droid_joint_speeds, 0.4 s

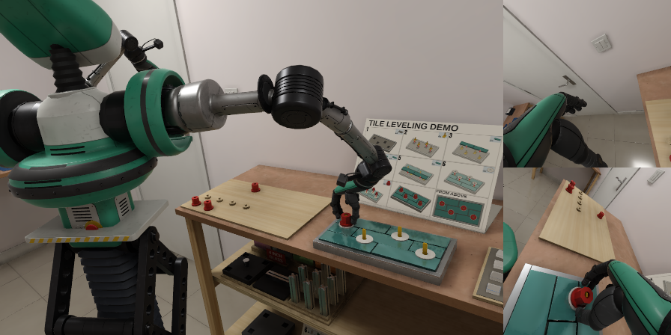R joints 69 106 -112 79 -22 50 72, 224 -601 906, 0 0 -100, 78 63 0, 37, tips 14 21 124, 24 73 125, 7 73 125, -10 40 62, -21 39 57. L joints 85 19 -49 87 47 -107 47, 548 61 1295, 0 0 -100, -100 0 0, 96, tips 15 12 123, 21 -106 124, 4 -106 125, -13 -107 122, -28 -104 102. Torso joints 374. Base. Camera -705 -555 1412, 92 21 -33, 18 -97 -13

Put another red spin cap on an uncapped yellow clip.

[-0.05, 0.09, 0.14, 0.09, -0.11, 0.03, 0.11, 0.61, 0.003, 0.001, -0.001, 0.000, 0.000, 0.000, 0.000, 0.000, 0.000, 0.000, 0.000, 0.006, 0.001, -0.003, 0.003, 0.00, 0.00, 0.00, 0.01, 0.00, 0.00, 0.00, 0.00, 0.000, 0.000, 0.000, 0.000, 0.000, 0.000, 0.000, 0.000, 0.000, 0.000, 0.000, 0.000, 0.000, 0.000, 0.000, 0.000, 0.000, 0.000, 0.000]
